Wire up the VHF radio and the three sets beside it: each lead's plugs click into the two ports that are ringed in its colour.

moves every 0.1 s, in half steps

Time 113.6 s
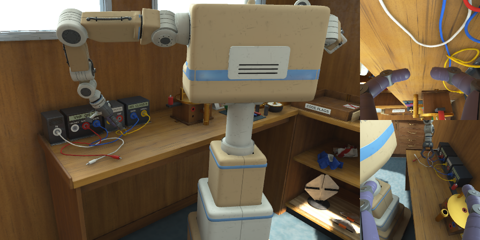C520 R578525583418544464455489589126t500426646i500574647e668521574 L434616541541586531440500580027t500522630i500479630e416508488

L503500463500540500500
L503500463500538500500
L503498463500538500500
L501498466500538500500
L501500466500538500500
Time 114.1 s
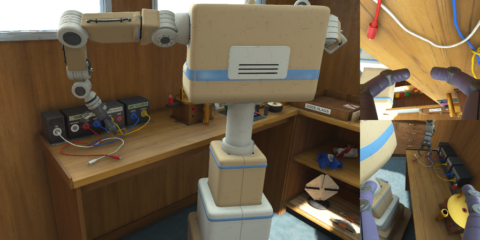C520 R578525583418544464455489589126t500426646i500574647e668521574 L434617531550586515472499596027t500522630i500479630e415509490

L501500464498538501500
L498500463498538501500
L498500463500538500500
L496500463500540500500
L496500463500540500500
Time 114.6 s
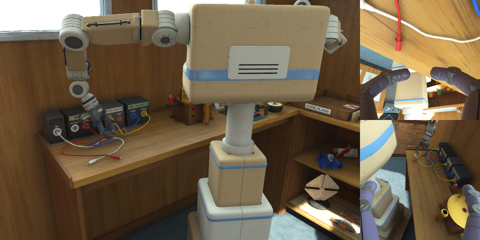C520 R578525583418544464455489589126t500426646i500574647e668521574 L433617521552586496508500600027t500522630i500479630e415512493

L497500465500538500500
L496504463499536503500
L502514468498530501500
L504526473500524500500
L509534482500514500500
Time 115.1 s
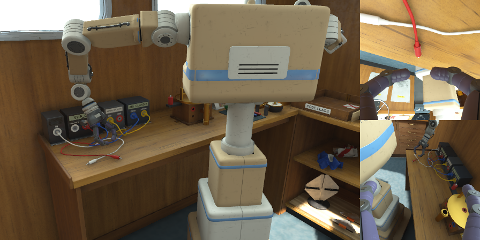C520 R578525583418544464455489589126t500426646i500574647e668521574 L432622513549586482535500594027t500522630i500479630e415516496

L511538488501508502500
L510530492
L509518495
Le500504513
L502500499
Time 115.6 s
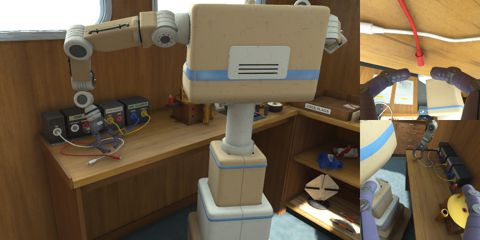C520 R578525583418544464455489589126t500426646i500574647e668521574 L434628512548586481537500593027t500522630i500479630e416520498

hold
hold
L507504496500498500500
L511512494500494500500
L513522494500492500500
L514528491500494500500
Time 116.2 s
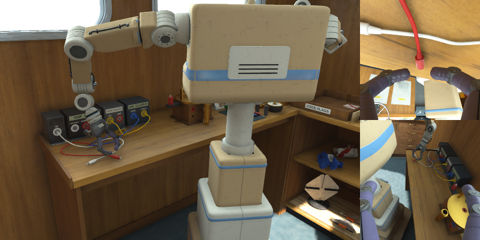C520 R578525583418544464455489589126t500426646i500574647e668521574 L436632511548586483533500594027t500522630i500479630e416522499

L513526494500496500500
L507522496
L503514497
L502508499
hold
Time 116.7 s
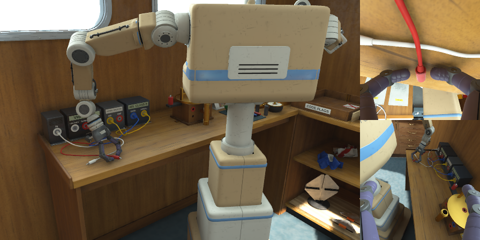C520 R578525583418544464455489589126t500426646i500574647e668521574 L437637511549586484532500595026t500522629i500479630e417526500

Li500500501
Lt500494501i500504501
hold
Li500504501
Li500505500
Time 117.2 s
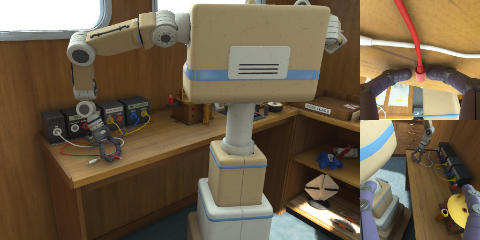C520 R578525583418544464455489589126t500426646i500574647e668521574 L437637511549586484532500595018t500516630i500482630e417526500

Lt500498500i500505500
Li500505500
Lt500497501i500504501
Lt500502500i500500501
Lt500494496i500512493
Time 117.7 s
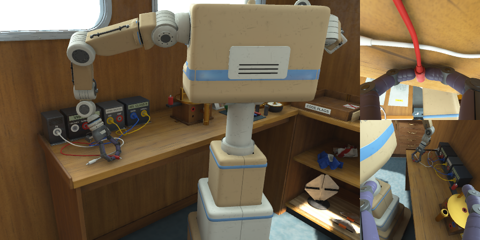C520 R578525583418544464455489589126t500426646i500574647e668521574 L437637511549586484532500595011t500515630i500487631e417526500

Lt500486490i500523483
Lt500480486i500529476
Lt500483489i500524482
Lt500485492i500521486
L501498497t500488494i500518490
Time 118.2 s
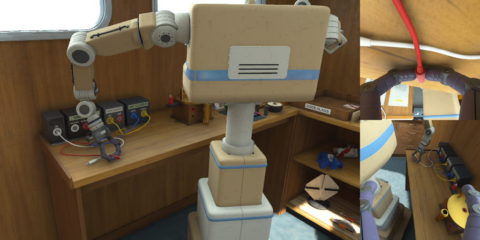C520 R578525583418544464455489589126t500426646i500574647e668521574 L437638511549586484532500595008t500513629i500489629e417526500

Lt500490495i500516491
L501498497t500487492i500521486
L501494497t500484490i500524483
L501488497t500482488i500526480
L502474499t500486491i500523485
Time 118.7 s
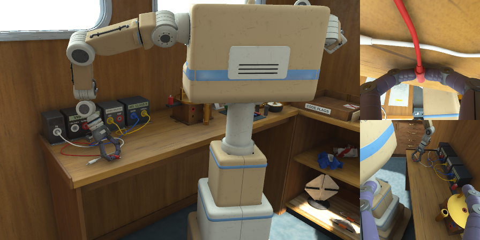C520 R578525583418544464455489589126t500426646i500574647e668521574 L437637511549586484532500595008t500513629i500488630e417525500

L502460499500498500500t500489494i500518489
L503446501500496500500t500491495i500515491
L504440505499492498500
L507444515499486498500
L510454522502478499500t500489493i500518488
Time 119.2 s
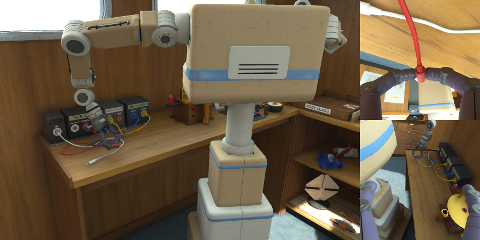C520 R578525583418544464455489589126t500426646i500574647e668521574 L437624512550586487526500597008t500513629i500489630e415516495

L511464532502470499500t500491494i500515491
L512476536502464499500
L513482538502462499500
L511484539504464499500
L511484539504464499500
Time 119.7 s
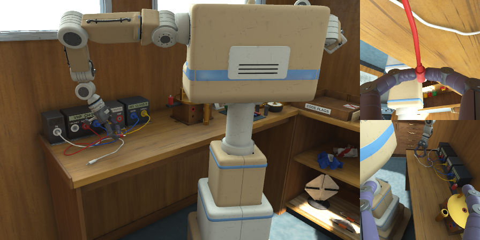C520 R578525583418544464455489589126t500426646i500574647e668521574 L440618523551586504495498600008t500513629i500489630e415510490

L509484539503462501500
L508484537503462501500
L506486538503462501500
L506488536503462501500
L506488536502462499500
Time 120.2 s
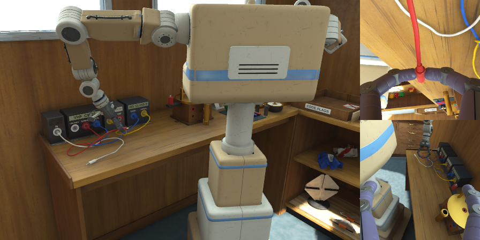C520 R578525583418544464455489589126t500426646i500574647e668521574 L441615534546586523460497592008t500513629i500489630e416506487

L504488537504462501500
L504490537503462501500
L503490535503462501500
L503490535503462501500
L501492534503462503500
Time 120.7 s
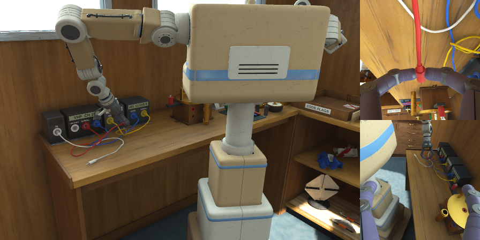C520 R578525583418544464455489589126t500426646i500574647e668521574 L441613545534586539431495572008t500513629i500489630e416505486

L501494534503462503500
L503494533503464501500
L502494531501464502500
L500494532501462502500
L500496532501462502500
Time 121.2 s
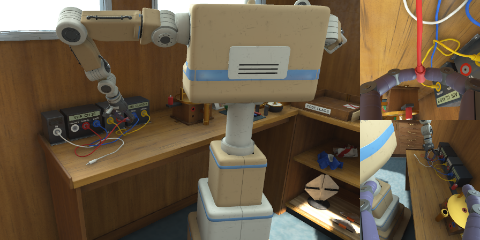C520 R578525583418544464455489589126t500426646i500574647e668521574 L440612555517585549410493543008t500513629i500489630e416507488

L499498530501462502500
L497498528501462504500
L499498528501464504500
L498500526501462504500
L500500525501462502500
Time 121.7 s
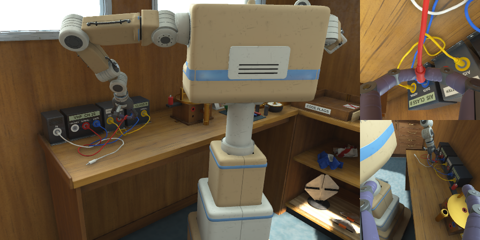C520 R578525583418544464455489589126t500426646i500574647e668521574 L439613563497585552401491509008t500513629i500489630e415513493

L499500523501464502500
L499502523501462502500
L499504523499462503500
L499506523499462503500e509534558
L501506521499462503500t500489493i500518488
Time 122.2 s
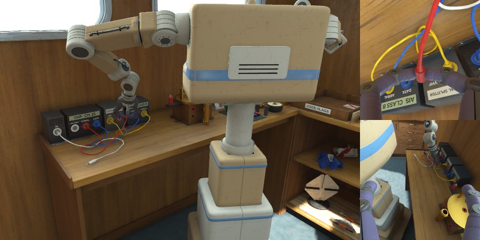C520 R578525583418544464455489589126t500426646i500574647e668521574 L438614570478585547404489475008t500513629i500489630e416521503

L500506519499462503500t500487491i500521485
L497508518499462503500t500485490i500524483
L498510520499464503500t500483488i500526480
L495514523499468503500t500481486i500529476
L489520525499476503500t500480485i500530475
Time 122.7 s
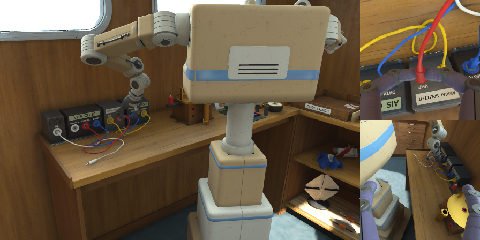C520 R578525583418544464455489589126t500426646i500574647e668521574 L437617576463585538417488446008t500513629i500489630e422530520

L483526525498484501500t500479484i500531474
L483528525498492501500t500481487i500528479
L480526523t500485490i500524483
L487516517
L491508511t500483488i500527480
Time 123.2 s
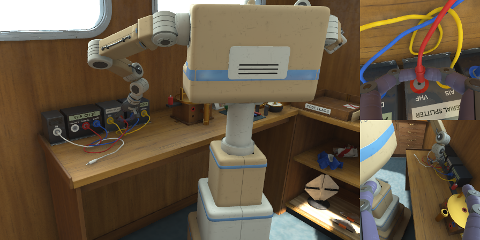C520 R578525583418544464455489589126t500426646i500574647e668521574 L432624583459585534422486439008t500513630i500489630e425534525

Li500526480
Lt500486491i500522485
L501498497t500490494i500517490
hold
hold
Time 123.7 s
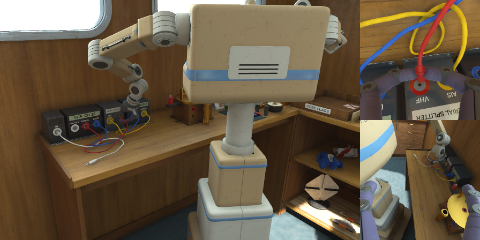C520 R578525583418544464455489589126t500426646i500574647e668521574 L431625583459585534421486440008t500513630i500489630e425534525

L499496503
L496498508
L494498513
L491498518500502500500
L491498516
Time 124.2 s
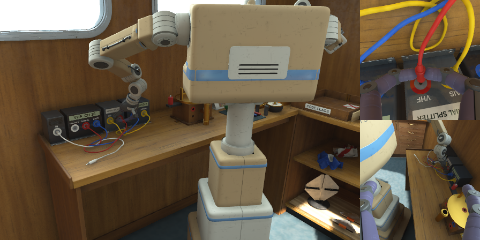C520 R578525583418544464455489589126t500426646i500574647e668521574 L430625586460585534421486440008t500513630i500489630e426534526

L491498511
L494496508
L496496506
L496496506t500488493i500518488
L494496506t500486492i500521486
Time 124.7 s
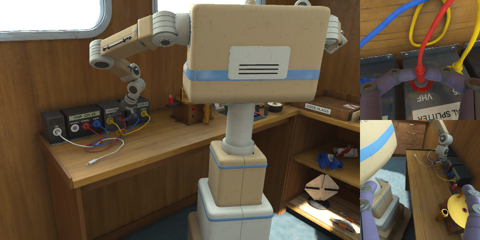C520 R578525583418544464455489589126t500426646i500574647e668521574 L428625589460585534421486441008t500513630i500489630e426534527

L492496509t500484490i500524483
L491496511t500482488i500527480
L491496511t500481486i500529477
L490496514t500479484i500531473
L488494515
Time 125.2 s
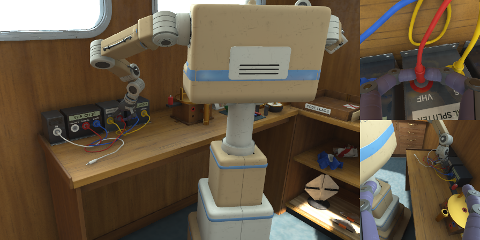C520 R579525583418544464455489589126t500426646i500574647e667521574 L427626589460585534420486441007t500513629i500489630e427534528

L487494517i500531474
L490494514
L490494514
hold
hold
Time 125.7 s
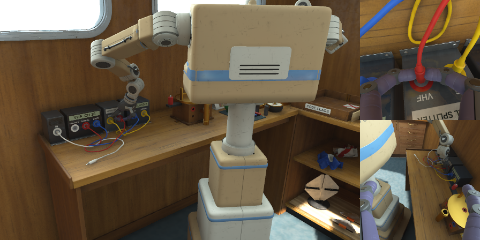C520 R579525583418544464455489589126t500426646i500574647e667521574 L427626590460585534420486441007t500513629i500489630e427534528

L493494511t500489493i500518489
L498494507t500499500i500501500
L501496504t500502500i500498500
L502496499t500504500i500496500
Lt500505500i500493500
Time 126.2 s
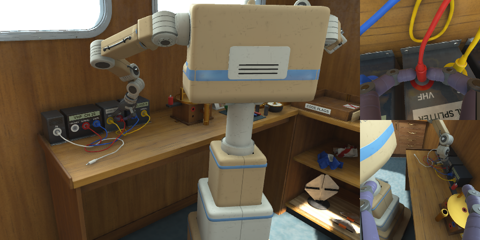C520 R578525584418544464455489589126t500426646i500574647e667521574 L427626591460585534421486440014t500517629i500486630e427534528

Lt500505500
Li500496501
Lt500500501
hold
hold
L503494497
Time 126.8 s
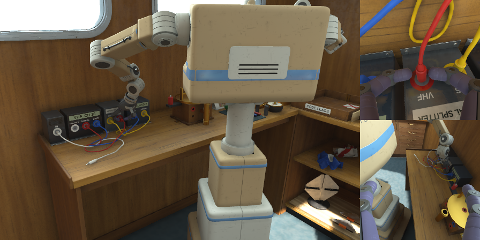C520 R578525583418544464455489589126t500426646i500574647e668521574 L427626590460585534421486440021t500519630i500481631e427534528

L506488494
L509480489
L511472484t500502500i500498500
L518464473e493484498
L525462460500498500500
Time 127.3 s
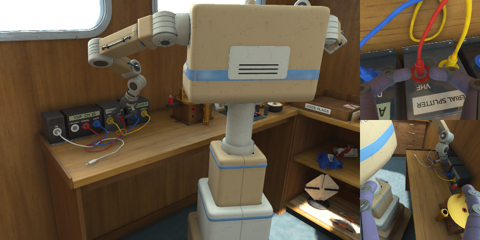C520 R578525583418544464455489589126t500426646i500574647e668521574 L430620587460585534421487441024t500521630i500480631e425532526

L521466442499494498500
L514470428499488496500
L499482420498480494500
L483494417497472492500
L473500418497468492500
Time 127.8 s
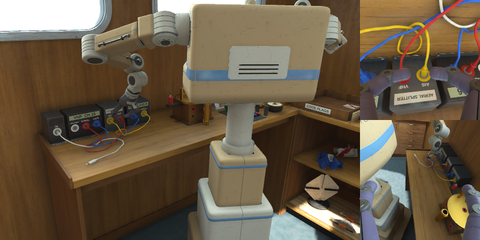C520 R578525583418544464455489589126t500426646i500574647e668521574 L431615568459587528429490430025t500521630i500480631e421529519

L473502425498464494500
L475502430498462494500
L477502436500464494500
L480502439500464494500
L484500444501462496500
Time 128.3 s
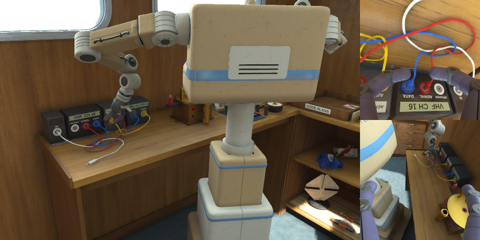C520 R578525583418544464455489589126t500426646i500574647e668521574 L424616550457589514456493411025t500521630i500480631e418525511

L485500448501462496500
L485500450501464496500
L488500451501464496500
L490500453501462497500
L491500454501462497500
